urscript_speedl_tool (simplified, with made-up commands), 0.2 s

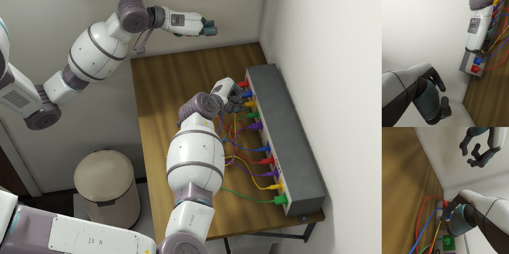R 152 1149 915, 66 74 12, 8 -23 97, 0, tips 24 50 153, 32 70 154, 8 50 80. L 34 1025 1110, 47 72 51, -88 36 30, 5, tips 24 -40 133, 27 -77 135, 9 -54 93. Base. Camera 1205, -1 81 59, 100 1 0

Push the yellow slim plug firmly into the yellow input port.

right: speedl(in_tool([-0.005, 0.010, 0.006, 0.00, 0.00, 0.00]), a=5)
right: rq_move(255)
right: set_thumb([-0.008, 0.009, -0.006])
right: set_index([-0.009, -0.037, -0.014])
right: set_middle([0.000, 0.000, 0.000])
left: speedl(in_tool([0.000, 0.000, 0.000, 0.00, 0.00, 0.00]), a=5)
left: rq_move(244)
left: set_thumb([0.000, 0.000, 0.000])
left: set_index([0.000, 0.000, 0.000])
left: set_middle([0.000, 0.000, 0.000])
set_base([0.000, 0.000, 0.00])
